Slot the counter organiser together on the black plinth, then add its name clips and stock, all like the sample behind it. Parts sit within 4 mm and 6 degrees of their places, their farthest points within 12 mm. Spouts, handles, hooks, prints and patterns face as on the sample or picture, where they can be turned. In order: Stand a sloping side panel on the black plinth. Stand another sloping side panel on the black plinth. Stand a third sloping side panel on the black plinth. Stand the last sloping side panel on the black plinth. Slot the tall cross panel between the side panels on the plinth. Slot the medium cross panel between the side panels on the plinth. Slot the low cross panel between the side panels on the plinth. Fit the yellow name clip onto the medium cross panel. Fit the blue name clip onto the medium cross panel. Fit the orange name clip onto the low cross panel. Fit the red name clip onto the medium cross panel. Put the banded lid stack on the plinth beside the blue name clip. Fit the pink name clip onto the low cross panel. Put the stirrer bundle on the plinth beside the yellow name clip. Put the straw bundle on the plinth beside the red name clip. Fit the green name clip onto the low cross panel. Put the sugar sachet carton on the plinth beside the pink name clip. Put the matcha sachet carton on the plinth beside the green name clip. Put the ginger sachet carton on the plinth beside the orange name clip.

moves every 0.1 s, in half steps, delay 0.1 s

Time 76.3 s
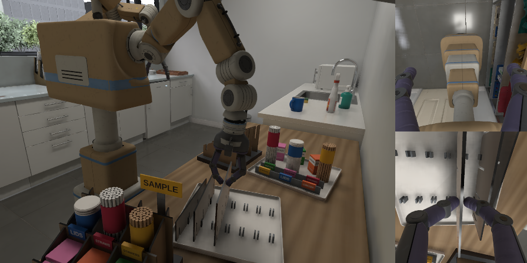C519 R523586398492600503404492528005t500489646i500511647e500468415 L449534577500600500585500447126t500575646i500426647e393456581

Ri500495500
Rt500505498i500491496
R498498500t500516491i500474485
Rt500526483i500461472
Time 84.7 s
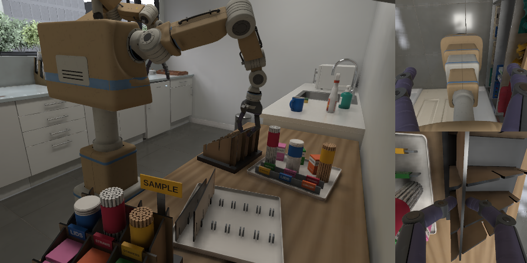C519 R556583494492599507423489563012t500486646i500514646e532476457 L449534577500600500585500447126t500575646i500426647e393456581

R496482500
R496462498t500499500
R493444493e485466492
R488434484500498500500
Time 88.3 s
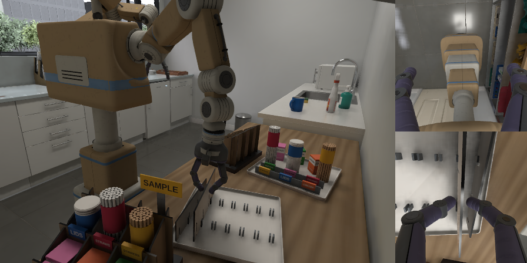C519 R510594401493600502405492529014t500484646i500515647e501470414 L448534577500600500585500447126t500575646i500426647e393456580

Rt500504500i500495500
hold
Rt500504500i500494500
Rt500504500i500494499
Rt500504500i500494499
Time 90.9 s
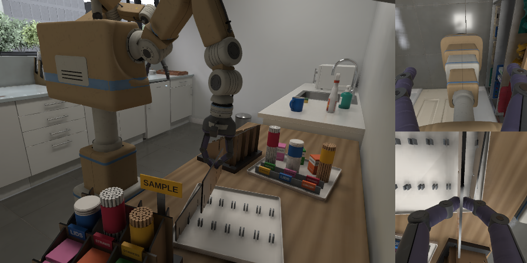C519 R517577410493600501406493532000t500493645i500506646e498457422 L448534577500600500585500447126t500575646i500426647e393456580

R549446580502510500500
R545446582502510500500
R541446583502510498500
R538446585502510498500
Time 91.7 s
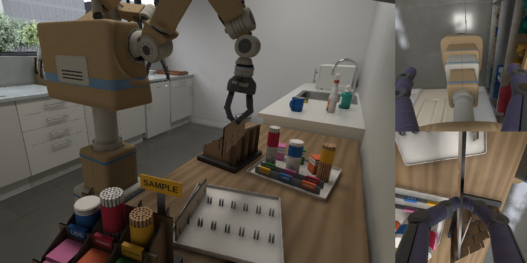C519 R536554447493600502411493546000t500493645i500506646e499444435 L449534577500600500585500447126t500575646i500426647e393456580

R524472601502512500500e541534495
R520486603502512500500e552532518
R516496609502510498500
R510502608502510498500
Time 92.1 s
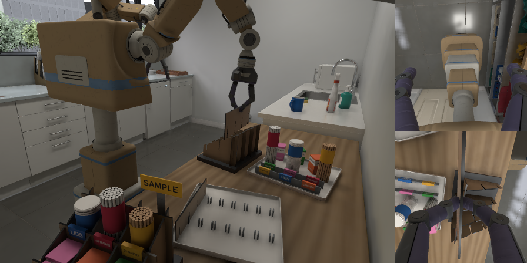C519 R542550469494600503416493553000t500493645i500506646e506450435 L449534577500600500585500447126t500575646i500426647e393456580

R506510605502510500500
R502520605502510500500
R497528598502510498500
R494534590502510498500
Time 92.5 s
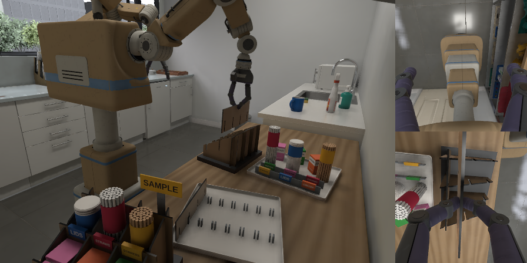C519 R543554492494600503420493560000t500493645i500506646e517454448 L449534577500600500585500447126t500575646i500426647e393456580

R492538566
R494540536502502498500
R496530516
R498512504
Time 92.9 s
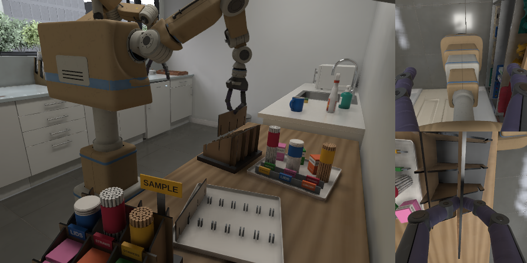C519 R543563504495600503423494563000t500493645i500506646e525459460 L449534577500600500585500447126t500575646i500426647e393456580

R496500500502500500500
hold
hold
hold
R498504500
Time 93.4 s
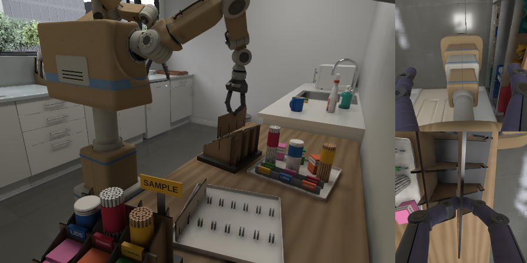C519 R543564505495600504423493563000t500493645i500506646e526460461 L449534577500600500585500447126t500575646i500426647e393456580

R500516498
R500520498
R496520498
R496524500
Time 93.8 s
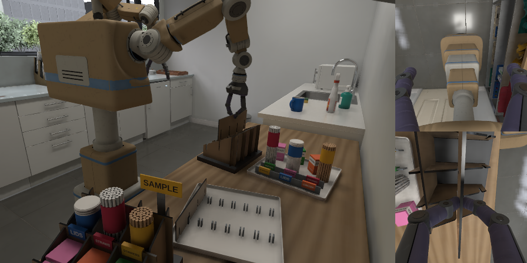C519 R543568505495600504423493563000t500493645i500506646e527462462 L449534577500600500585500447126t500575646i500426647e393456580

R496532500
R496536500
R496538498
R496530498
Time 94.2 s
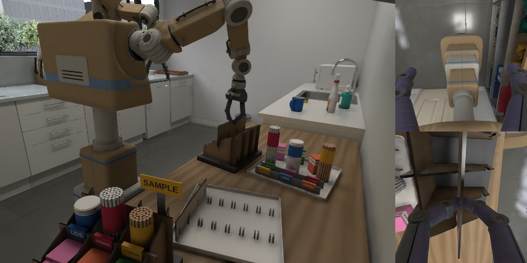C519 R543575505494600504423493563000t500493645i500506646e530466464 L448534577500600500585500447126t500575646i500426647e393456580

R496524498
R496520500
R496524500
R496532500
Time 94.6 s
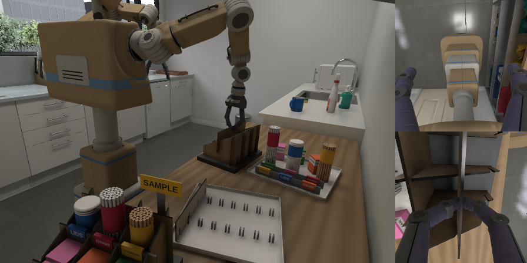C519 R543581505495600504423493563000t500493645i500506646e532470466 L449534577500600500585500447126t500575646i500426647e393456580

R498538498
R496536498
R496532500
R496530500
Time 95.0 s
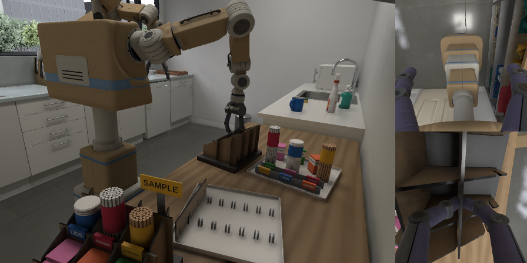C519 R543589505494600504423493563000t500493645i500506646e534475468 L449534577500600500585500447126t500575646i500426647e393456580

R496526500
R498526498
R498522498
R498510498
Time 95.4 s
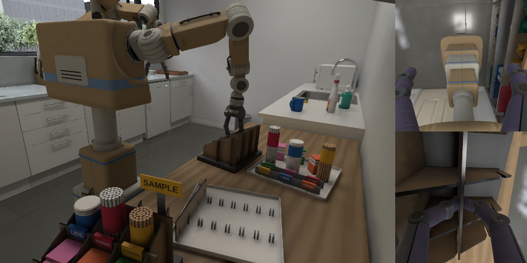C519 R543591505495600505423493563000t500493643i500506644e534477470 L448534577500600500585500447126t500575646i500426647e394456580

R496498498e499496506
R496498498e499496506
hold
R496498500
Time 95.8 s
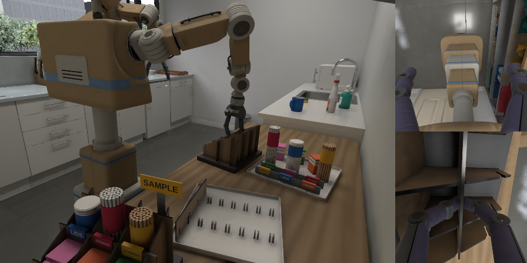C519 R543591505494600504423493563000t500493644i500506645e534476470 L449534577500600500585500447126t500575646i500426647e394456580

hold
Rt500521488i500468480
Rt500507497i500488495
Rt500499500i500501500
Rt500497500i500503500
Rt500496500i500504500
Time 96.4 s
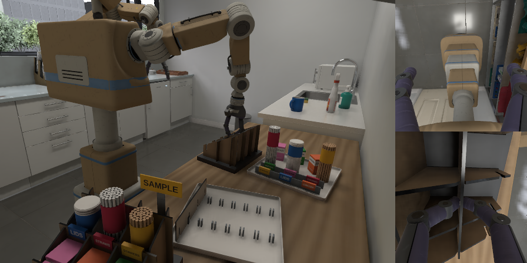C519 R543591505495600504423493563000t500492644i500507646e534476470 L449534577500600500585500447126t500575646i500426647e393456580

hold
Rt500498500
Rt500499500i500503500
Rt500498501i500503501
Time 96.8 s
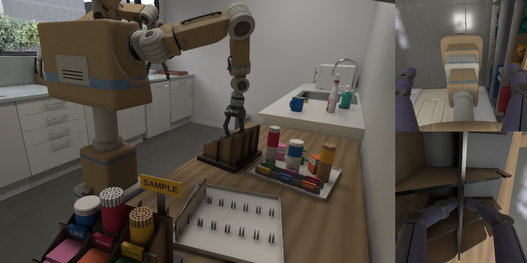C519 R543591505495600504423493563007t500488644i500511646e534476470 L449534577500600500585500447126t500575646i500426647e393456580

Rt500497501i500503501
Rt500497501
Rt500498501
R498492500i500501500
R496474498i500501500
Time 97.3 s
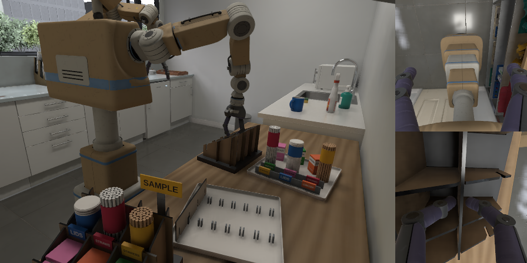C519 R543591505495600504423493563013t500485646i500514646e534476470 L449534577500600500585500447126t500575646i500426647e393456580

R496454498
R495434493
R493422487498500500500
R484436466494498501500
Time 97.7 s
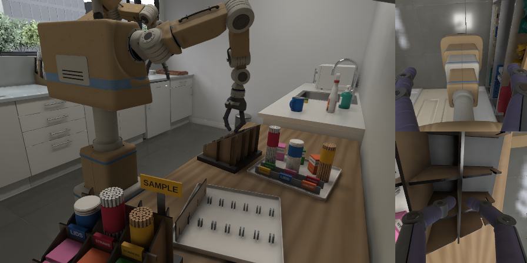C519 R543580504495600505423493563014t500484646i500515646e532471466 L449534577500600500585500447126t500575646i500426647e393456580

R474458443492496503500
R467472424490494503500e479476457
R460480407488492503500e475474457
R459486403485492504500
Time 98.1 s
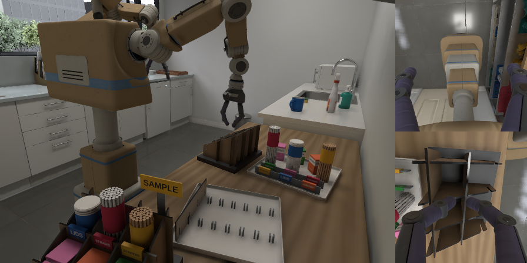C519 R537572491493600499421495561014t500484646i500515646e527464456 L449534577500600500585500447126t500575646i500426647e393456580

R459490401485492504500
R459498403485492504500
R459506405487494505500
R461510405487494505500
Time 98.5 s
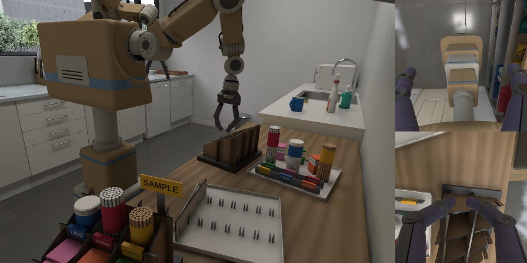C519 R529572469491599489417499556014t500484646i500515646e521459446 L448534577500600500585500447126t500575646i500426647e393456580

R459514405485492504500e489494489
R460516407485492504500e495498493
R459516403487494505500e493504487
R459516403487494505500e496506485
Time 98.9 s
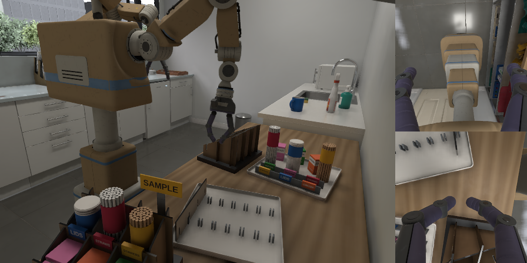C519 R520576448488597479415501552014t500484646i500515646e517457442 L449534577500600500585500447126t500575646i500426647e393456580

R459516405487492505500
R459516405487492507500
R461516405487494507500
R460516407487494505500
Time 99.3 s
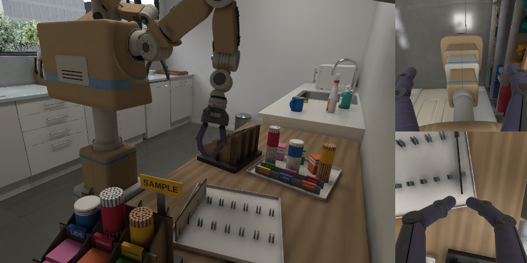C519 R512580426485594470412501547014t500484646i500515646e516459438 L448534577500600500585500447126t500575646i500426647e393456580

R461516405487492505500
R459516405487492507500
R459518405487494507500
R459518405487494505500
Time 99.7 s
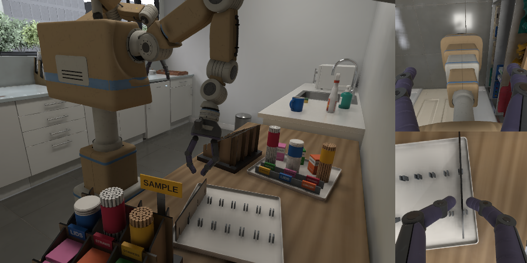C519 R503584405482590461409501542014t500484646i500515646e517464434 L448534577500600500585500447126t500575646i500426647e393456580

R460516407487494505500
R460514407487494507500
R462514413489494507500
R470512432491494505500
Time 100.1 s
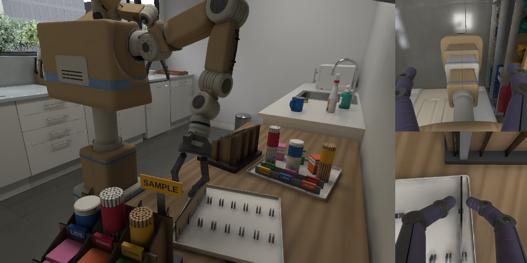C519 R495588384480585452408500538014t500484646i500515646e520473431 L449534577500600500585500447126t500575646i500426647e393456581

R477506451494496503500
R487502476
hold
hold
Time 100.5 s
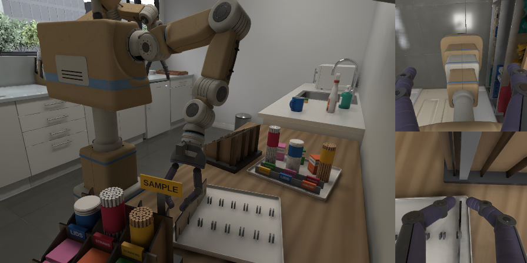C519 R491590375479583448407499536014t500484646i500515646e522481430 L449534577500600500585500447126t500575646i500426647e393456581

R498496500
R498500500
R498518500
R496536500498500498500
R496542500
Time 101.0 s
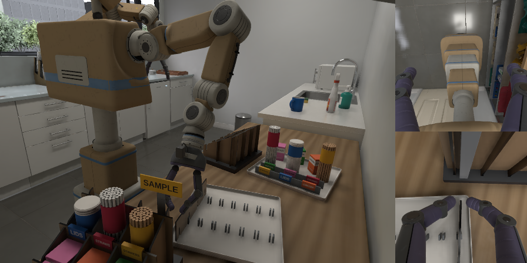C519 R491593376479583448407499536014t500484646i500515646e522482430 L448534577500600500585500447126t500575646i500426647e393456581

R498540500
R498534500
R496526500
R496514502
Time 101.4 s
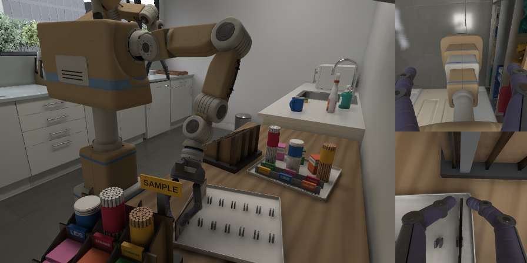C519 R491602375480583448407500536014t500484646i500515646e524492429 L449534577500600500585500447126t500575646i500426647e393456581

hold
R498496500
Rt500505500i500495500
hold
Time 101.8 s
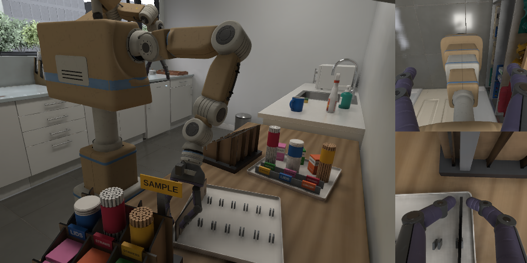C519 R491603376480583448407500536014t500484646i500515646e524494430 L448534577500600500585500447126t500575646i500426647e393456581

Rt500505500
Rt500505500i500495500
Rt500505500i500495500
Rt500505500i500495500
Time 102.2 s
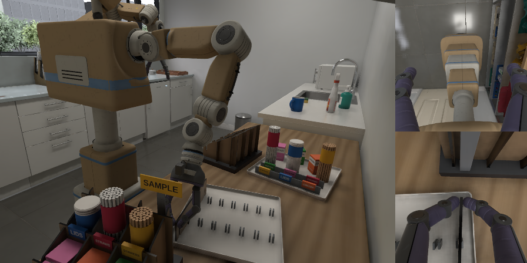C519 R491603376480583448407500536002t500491646i500509647e524494429 L449534577500600500585500447126t500575646i500426647e393456581

Rt500506497i500492496
Rt500517490i500475485
Rt500527482i500462472
Rt500529480i500460469
R498498500
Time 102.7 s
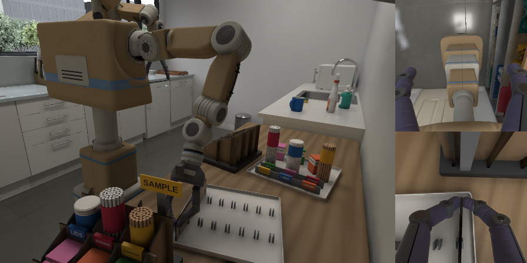C519 R491603375480583448407500536000t500493645i500507646e524494429 L449534577500600500585500447126t500575646i500426647e393456581

R496504500i500460470
R496512500t500528482
R498520502
R498524502
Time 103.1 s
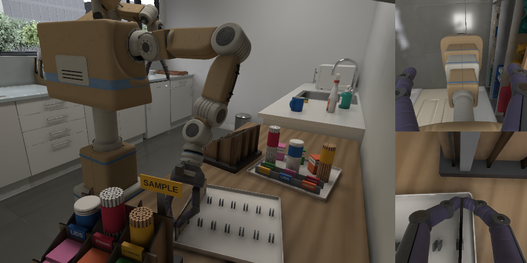C519 R491604375480582447407500536000t500494645i500507645e524495430 L448534577500600500585500447126t500575646i500426647e393456581

R496526500504500498500
R496524498506500499500
R496524498508500499500
R496524496508500497500
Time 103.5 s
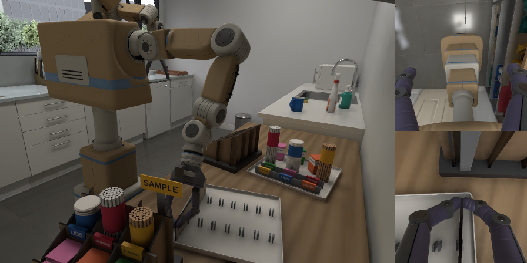C519 R491604375480583448407500536000t500494644i500507645e524496430 L448534577500600500585500447126t500575646i500426647e394456580

hold
R495524495506500499500
R495524493508500499500
R495522493
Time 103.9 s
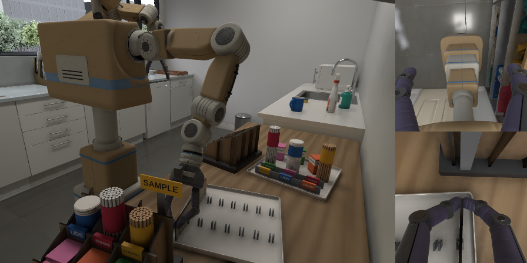C519 R491604375481585450407500536000t500494644i500507645e524496430 L448534577500600500585500447126t500575646i500426647e393456580

R493522491506500497500
R493522491506500497500
R493522489506500499500
R491522489506500499500
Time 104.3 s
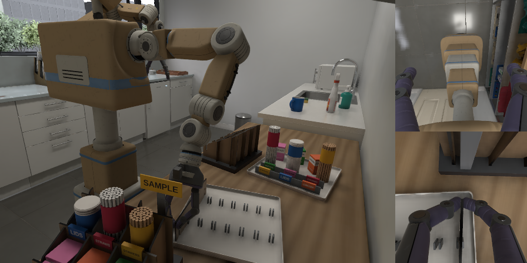C519 R491604375482587453407501536000t500494644i500507644e524496429 L448534577500600500585500447126t500575646i500426647e393456580

R491522487506500499500
hold
R491522487504500498500
R490522485506500499500
